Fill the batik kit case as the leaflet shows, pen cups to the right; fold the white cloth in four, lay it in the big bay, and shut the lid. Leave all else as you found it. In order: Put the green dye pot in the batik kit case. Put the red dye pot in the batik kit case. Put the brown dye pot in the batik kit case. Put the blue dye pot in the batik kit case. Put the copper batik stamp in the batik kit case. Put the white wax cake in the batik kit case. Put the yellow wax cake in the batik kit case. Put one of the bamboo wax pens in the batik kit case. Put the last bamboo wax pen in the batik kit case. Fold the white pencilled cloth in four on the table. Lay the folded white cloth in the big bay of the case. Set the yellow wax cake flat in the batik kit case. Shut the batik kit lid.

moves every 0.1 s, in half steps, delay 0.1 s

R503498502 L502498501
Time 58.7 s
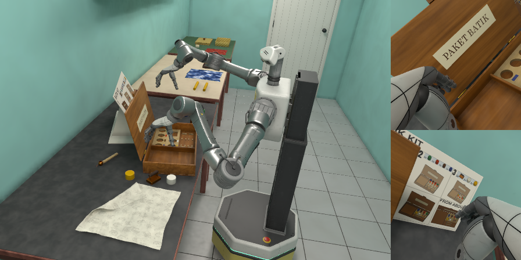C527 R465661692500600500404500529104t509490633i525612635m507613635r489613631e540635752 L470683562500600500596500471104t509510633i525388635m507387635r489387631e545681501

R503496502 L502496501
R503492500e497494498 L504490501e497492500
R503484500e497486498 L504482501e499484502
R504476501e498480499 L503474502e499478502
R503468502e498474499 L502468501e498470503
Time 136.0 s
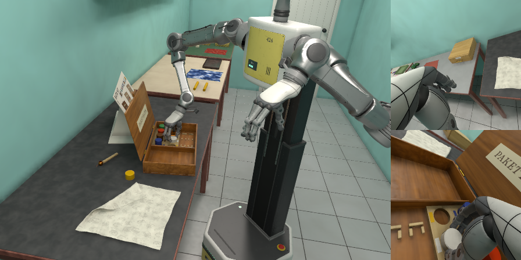C527 R480710621500600500427500431037t514523634i526576636m507576635r489546561e481594693 L553598439500600500586500551104t509510633i525388635m507387635r489387631e650596452

R502488501t500500499i500501500m500501500
R502478501t500499500i500501500m500501500
R501458493t499496500i500505500m500506500
R499438482t499493500i499509500m500509500r500498505e487460497
R497438455500502503500t499492500i499510500m500510500r500499506e476470479
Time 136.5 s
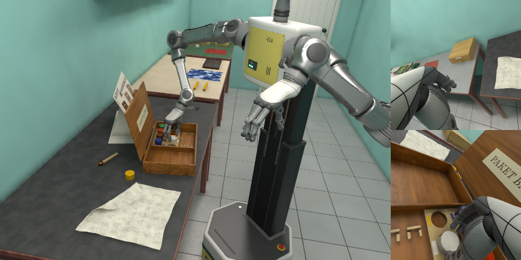C527 R480703619500600500427500431045t513519634i526580636m507580636r489546561e479588694 L553598439500600500586500551104t509510633i525388635m507387635r489387631e650596452

R496458421499506504500t499495500r500499506e468504450
R493478398499506504500m499503500r500499506e462528425
R492490393499506504500e464536413
R491494391499508504500r500499503e469540407
R490496393501508506500e472538402
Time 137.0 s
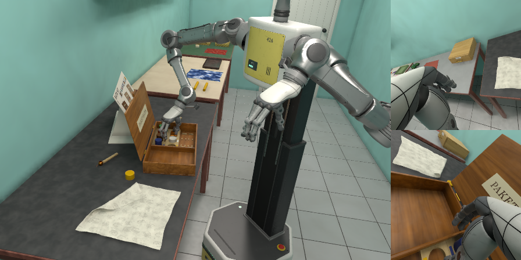C527 R478695598497600499424497434060t512513634i525588636m507588636r489544570e472591680 L553598438500600500586500551104t509510633i525388635m507387635r489387631e650596452

R487496393502508504500e476532400
R481494394502510504500e480524398
R477494396502512504500e486520395
R473494395503512502500e490514393
R469494397505512504500e494508394
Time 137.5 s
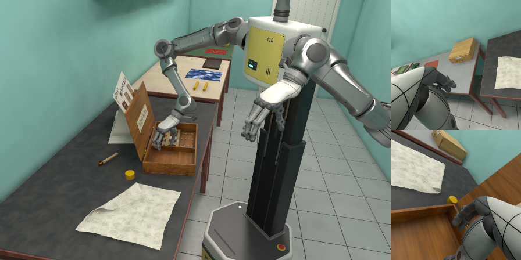C527 R473694566494600502418496443060t512513634i525588636m507588636r489544571e466600647 L554598438500600500586500551104t509510633i525388635m507387635r489387631e650596452

R463492398505514504500e501506394
R455490404506516502500e505502400
R443488410506516502500e508498405
R430488427505518504500e509492421
R412488454505520504500
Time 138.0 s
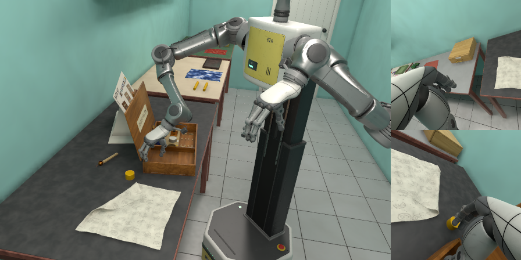C527 R462693541494599508412498453060t512513634i525588636m506588636r489544571e466600625 L554599438500600500586500551104t509510633i525388635m507387635r489387631e650596452

R404496481503518505500
R409512500502516504500
R433522508500512503500e510514480
R466528511500506503500e511516486
R487522510
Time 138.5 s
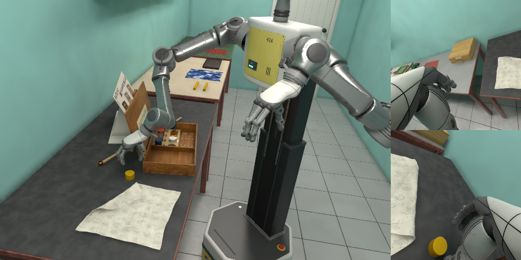C527 R439694535494599513405498468060t512513634i525589636m507588636r489544571e469600615 L553598438500600500586500551104t509510633i525388635m507387635r489387631e650596452

hold
R499500504499500502500
hold
hold
hold
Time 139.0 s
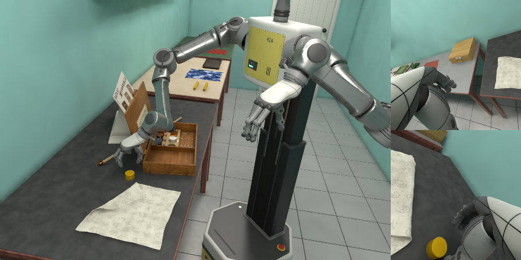C527 R437697535493599513405497469060t512513634i525589636m506588636r489544571e469602615 L554598438500600500586500551104t509510633i525388635m507387635r489387631e650596452

R502506504
R502516504
R501530506
R498542506
R499548507
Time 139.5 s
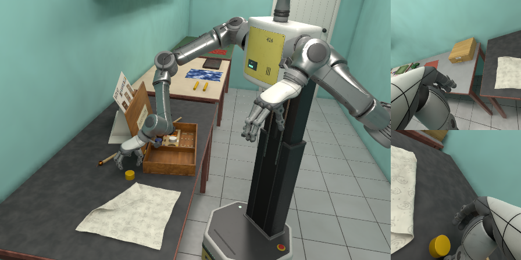C527 R437702536493599513405497469060t512513634i525589636m507588636r489544571e471605614 L554598438500600500586500551104t509510633i525388635m507387635r489387631e650596452

R501546506e521530483
R501536506
R500520503
R499508504
hold
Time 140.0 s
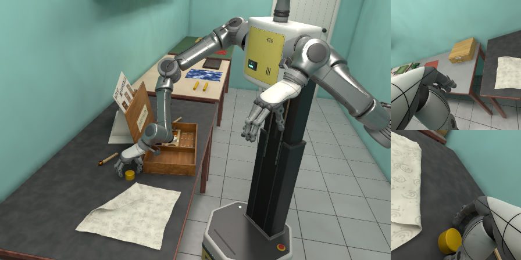C527 R437712537493599514405497468060t512513634i525589636m507588636r489544571e475612612 L554598438500600500586500551104t509510633i525388635m507387635r489387631e650596452

hold
hold
Rt501504500i500497500m500496500
Rt501507500i500494500m500493500
Rt502510500i500491500m500490500
Rt502510500i500490500m500489500
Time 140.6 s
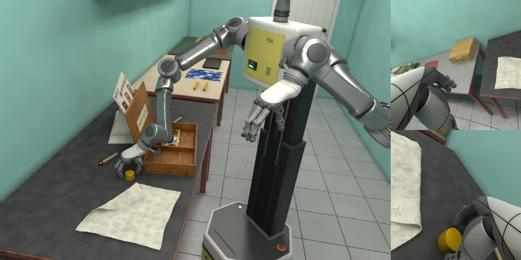C527 R437712537492599513405497468050t513518634i525584636m506583636r489544571e475612612 L554598438500600500586500551104t509510633i525388635m507387635r489387631e650596452

Rt502510500m500494499
Rt500503500i500493499m500494499
Ri500497499m500497499
Rt500508498i500494499m500494499r500500498
Rt501517496i499493498m500493498r500500497
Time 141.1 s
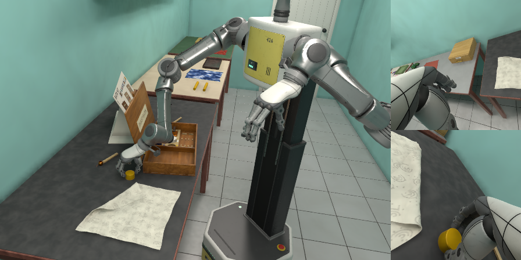C527 R437712537493599513405497468038t514522635i526576636m507576635r489544571e475612612 L554598438500600500586500551104t509510633i525388635m507387635r489387631e650596452

Rt501518495i499492498m500492497r500500497
Rt502519496i499490498m500491497r500500497
Rt501518496r500500497
Rt501518496r500500497
Rt501518496r500501497
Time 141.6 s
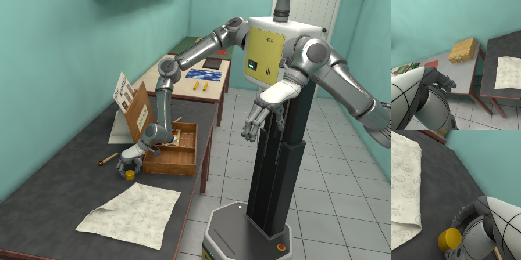C527 R437712537493599513405497468036t514524634i526575636m507575635r489544566e475612612 L554598438500600500586500551104t509510633i525388635m507387635r489387631e650596452

Rt502518496r500501497
R500490503t502518496r500501497
R500478503t502518496
R504456501t502518496r500501498
R514432498t502518496e475456509
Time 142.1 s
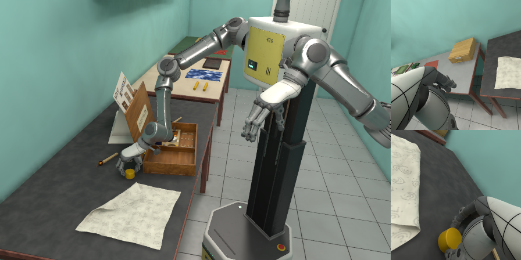C527 R437709537493599513405497468036t514524634i526575636m507575635r489545562e475611612 L554599438500600500586500551104t509510633i525388635m507387635r489387631e650596452

R536422493t502518496r500501499e475452503
R565430488502502501500t502518496e485464493
R586444494t502518496e492480494
R597458509503504500500t502518496e496490499
R592472539501506498500t502518496e495500516
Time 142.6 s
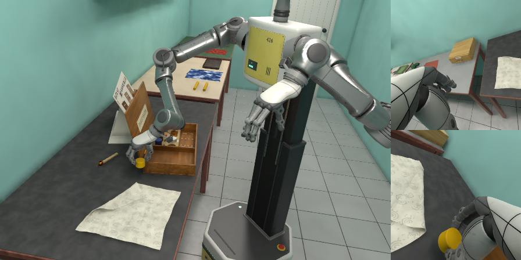C527 R455691535492599514405496470036t514524634i526575636m507575635r489546560e469601615 L554599438500600500586500551104t509510633i525388635m507387635r489387631e650596452

R574484571500508497500t502518496e491502544
R556492594500510497500e490506561
R542498606500512497500e491506569
R535502608501516498500e495508572
R532502609501522498500e499510570
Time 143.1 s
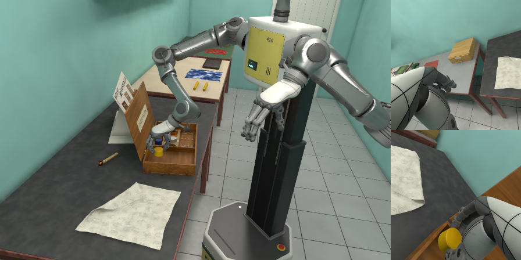C527 R469689556494599513402497478036t514524634i526575636m507575635r489546560e467602628 L554598439500600500586500551104t509510633i525388635m507387635r489387631e650596452

R529504609501526498500e503512571
R525504611503526500500e506512571
R524508612503528500500e510512571
R524512612503530500500e513512571
R522518608503530500500e517514569
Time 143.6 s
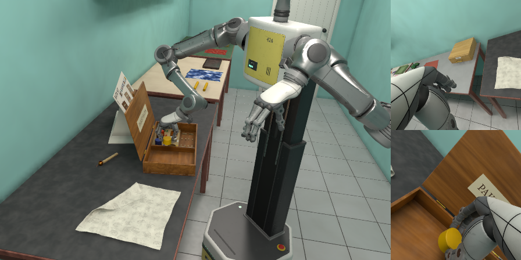C527 R476690585498599514400497502036t514524634i526575636m507575635r489546560e468605648 L554598438500600500586500551104t509510633i525388635m507387635r489387631e650596452

R520530604502528501500e521518567
R516544584502522501500e523522548
R512558550500512500500e520528520
R506558522501506498500
R502544507
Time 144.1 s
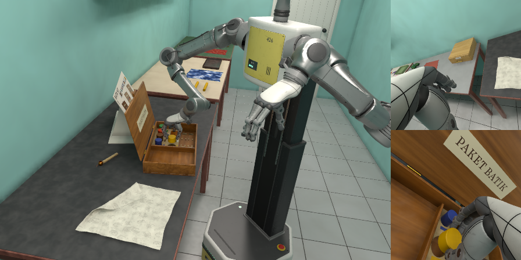C527 R480701605500599515402497521036t514524634i526575636m507575635r489546560e473610663 L554598439500600500586500551104t509510633i525388635m507387635r489387631e650596452

R502524501
hold
hold
hold
hold
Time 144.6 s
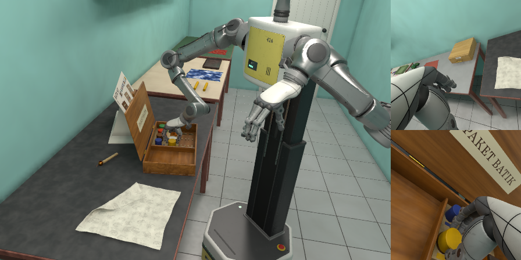C527 R480706606501599515402497522036t514524634i526575636m507575635r489546560e475614662 L554598438500600500586500551104t509510633i525388635m507387635r489387631e650596452

R500500503497500500500
R500502503
R500502503496500499500
R499502504
R499506504497500500500
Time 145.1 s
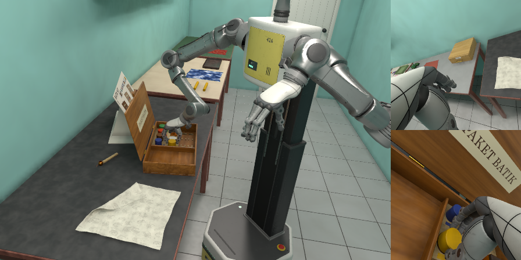C527 R480707606501599513402498522036t514524634i526575636m507575635r489546560e475613664 L554598438500600500586500551104t509510633i525388635m507387635r489387631e650596452

R500512503
R502516501
R502514501
hold
R500502503
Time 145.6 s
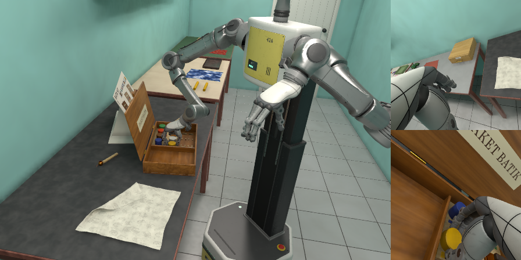C527 R480710606501599512402498522036t514524634i526575636m507575635r489546560e476615664 L554598438500600500586500551104t509510633i525388635m507387635r489387631e650596452

hold
hold
R502496501t503514497i498493498m500493498
R502494501t501505499i499497499m500498499
R500494503t500499500i500501500m500501500e494492495
